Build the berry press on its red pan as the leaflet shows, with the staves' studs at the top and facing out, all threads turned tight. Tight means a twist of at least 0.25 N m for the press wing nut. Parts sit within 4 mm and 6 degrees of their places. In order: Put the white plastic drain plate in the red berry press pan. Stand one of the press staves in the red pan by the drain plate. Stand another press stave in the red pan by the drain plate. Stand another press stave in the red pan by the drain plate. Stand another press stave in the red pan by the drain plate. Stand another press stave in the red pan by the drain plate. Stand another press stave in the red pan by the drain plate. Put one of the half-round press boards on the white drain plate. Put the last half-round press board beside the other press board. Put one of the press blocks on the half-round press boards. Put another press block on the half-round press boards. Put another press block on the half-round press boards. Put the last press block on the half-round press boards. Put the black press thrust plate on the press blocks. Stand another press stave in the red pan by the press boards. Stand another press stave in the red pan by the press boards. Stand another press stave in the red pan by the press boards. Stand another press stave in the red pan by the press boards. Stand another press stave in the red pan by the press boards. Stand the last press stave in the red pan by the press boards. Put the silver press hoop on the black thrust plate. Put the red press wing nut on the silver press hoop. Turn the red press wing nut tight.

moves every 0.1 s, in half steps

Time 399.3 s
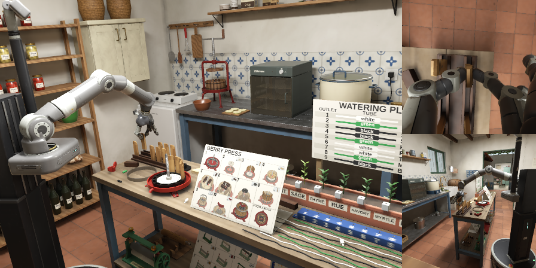C517 R395662782475592529566494575005t500485675i530597675m500514678r470602674e373554681

R507492433499484502500
R511492414499478502500
R516492397497474501500
R521492386497472501500
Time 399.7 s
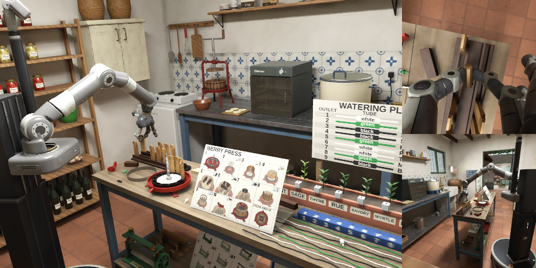C517 R398660763471593524553495585005t500485675i530595676m500514678r470602674e378546670

R526492382496470503500
R531492382496468503500
R535490382496466503500
R540490385496466503500
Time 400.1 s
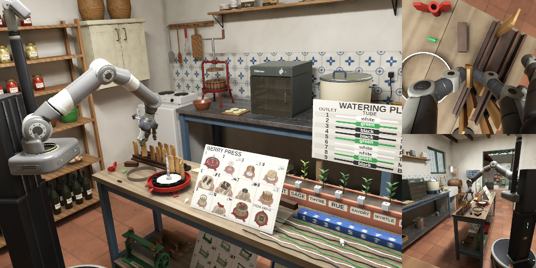C517 R403658740466593517535495594005t500485675i530595676m500514678r470602674e383540656

R547490389496466503500
R553492392495466502500
R559492393496466500500
R564490396497466501500
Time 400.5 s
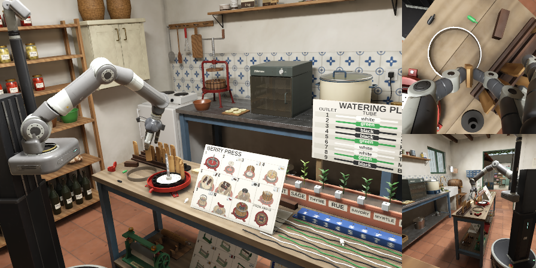C517 R413656715463593506509497600005t500485675i530595676m500514678r470602674e386538646

R570490402496464500500
R573492408496464500500
R569494419496468500500
R564494433496474500500
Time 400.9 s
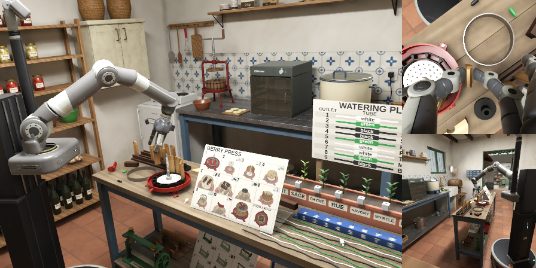C517 R430654691463593494480498598005t500485675i530595676m500514678r470602674e390541640

R550500450497480501500
R539510467497486501500
R522522480498492499500
R509530491498496499500
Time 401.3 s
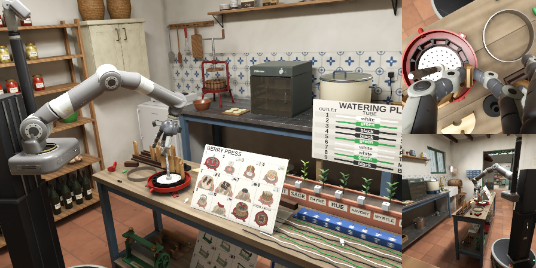C517 R438655683463592489470499595005t500485675i530595676m500514678r470602674e393546639

R504520497498498499500
R500508500
hold
hold
